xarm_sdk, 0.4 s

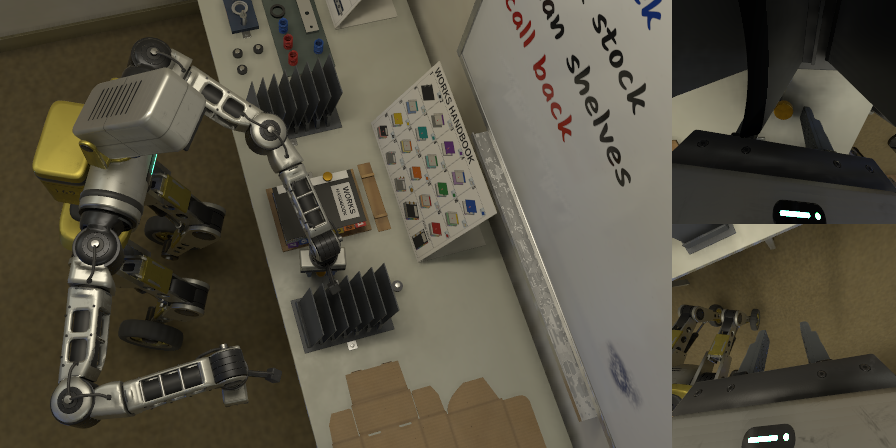R 355 -414 247, 0 0 -100, 34 -94 0, 44. L 495 -68 16, 0 0 -100, -97 -23 0, 49. Base. Camera 501 -643 1916, 1 35 -94, 99 15 6
right.set_servo_cartesian([355.0, -413.7, 246.7, 180.0, 0.1, 19.6])
right.set_gripper_position(342)
left.set_servo_cartesian([495.5, -68.1, 16.1, 180.0, 0.0, -76.5])
left.set_gripper_position(378)
base.move(0.0, 0.0, 0.0)

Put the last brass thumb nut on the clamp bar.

right.set_servo_cartesian([355.0, -413.8, 246.5, 180.0, 0.1, 19.6])
left.set_servo_cartesian([495.9, -67.6, 14.3, 180.1, 0.0, -76.5])
base.move(-0.1, 0.0, 0.0)
